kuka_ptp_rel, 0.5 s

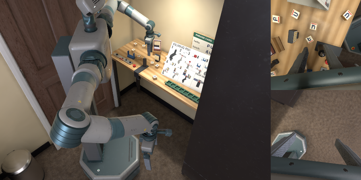R joints 2 109 -30 132 81 -54 56, 356 -506 285, 8 -2 -100, -26 -96 0, 128. L joints 40 87 -70 111 77 -62 6, 396 560 155, 1 -1 -100, -35 -94 1, 50. Torso joints 890. Base. Camera 316 -1027 1249, -3 71 -70, 100 0 -4

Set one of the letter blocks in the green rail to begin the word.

L: PTP_REL {A1 -3.30, A2 2.59, A3 -0.63, A4 -21.68, A5 16.35, A6 5.49, A7 -26.66}
